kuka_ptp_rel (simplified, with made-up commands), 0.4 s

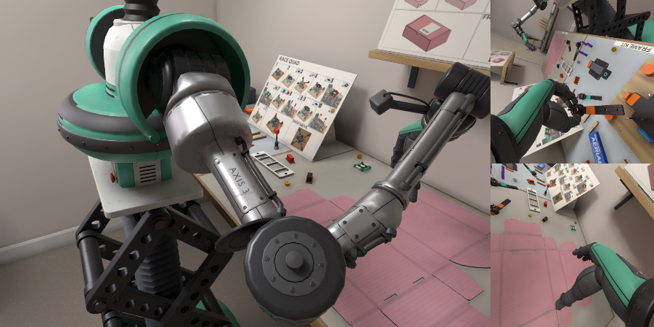R joints -8 61 31 118 92 -86 -34, 383 -359 184, 1 0 -100, 64 77 1, 96, tips 15 -12 123, 21 106 124, 4 106 125, -13 107 122, -28 104 102. L joints 75 97 -79 85 136 -84 -126, 372 492 153, 35 -9 -93, 22 98 -1, 22, tips 15 -29 124, 24 -66 125, 6 -66 126, -10 -43 56, -22 -42 51. Torso joints 300. Base. Camera -130 -671 494, 43 77 -47, 87 -49 -1

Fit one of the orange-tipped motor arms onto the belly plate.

R: PTP_REL {A1 -0.02, A2 -0.01, A3 0.03, A4 0.05, A5 -0.01, A6 -0.01, A7 0.03}
L: PTP_REL {A1 -2.42, A2 -1.86, A3 -2.30, A4 -3.47, A5 0.89, A6 1.07, A7 -5.70}
L: GRIP(7.0)
